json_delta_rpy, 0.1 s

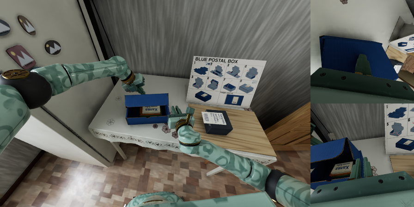R 504 -146 886, 96 1 -28, 1 -100 -1, 10. L 626 17 897, 10 -45 -89, -11 -89 44, 0. Base. Head -6 49. Camera 158 -8 1335, 66 -6 -75, -10 -100 0

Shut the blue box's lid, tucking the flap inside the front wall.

{"right": {"position": {"x": -3.5, "y": -2.6, "z": 12.3}, "rotation": {"roll": -0.8, "pitch": 5.7, "yaw": 3.5}, "grip": 0.00}}
